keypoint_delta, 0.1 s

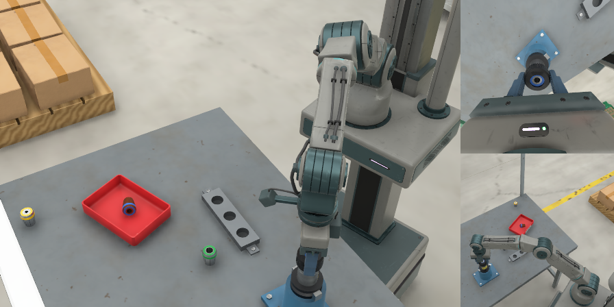R 150 907 711, 0 100 0, 12 0 99, 49. Base. Camera 1096, 0 67 74, 100 0 0

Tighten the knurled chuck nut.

R500500500473500521527500478 B500500500
